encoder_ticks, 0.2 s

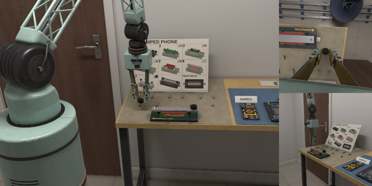R joints 29 45 128 1 7 -24, 552 -286 76, 0 0 -100, 9 100 0, 30. Torso joints 220. Base. Camera -931 -530 801, 89 15 -42, 14 -99 -6
2376,2559,3503,2058,2129,1770,30,220,0,0,2048

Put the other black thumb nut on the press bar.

2383,2549,3505,2041,2137,1560,21,220,0,0,2048
